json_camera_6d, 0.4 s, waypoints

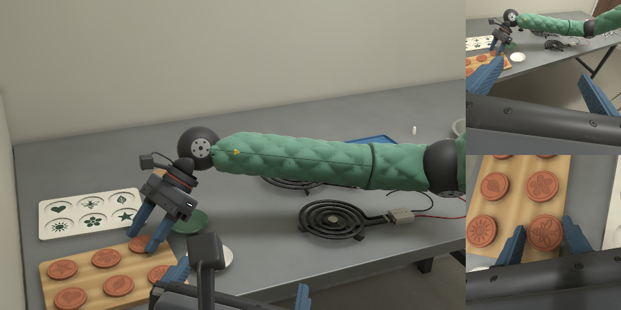R -176 163 1110, -53 85 -6, -66 -36 66, 54. L 8 129 572, 18 -20 96, 97 20 -14, 110. Camera 702, 1 -88 -47
{"right": {"position": [-0.176, 0.163, 1.110], "rotation": [-0.537, -0.392, -0.747, -0.657, -0.361, 0.662], "gripper": 0.054}, "left": {"position": [0.008, 0.129, 0.572], "rotation": [0.168, -0.959, -0.230, 0.969, 0.204, -0.141], "gripper": 0.110}}

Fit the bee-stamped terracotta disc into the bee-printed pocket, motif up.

{"right": {"position": [-0.177, 0.156, 1.107], "rotation": [-0.547, -0.395, -0.739, -0.645, -0.364, 0.672], "gripper": 0.049}, "left": {"position": [0.008, 0.129, 0.572], "rotation": [0.170, -0.958, -0.230, 0.969, 0.205, -0.140], "gripper": 0.110}}
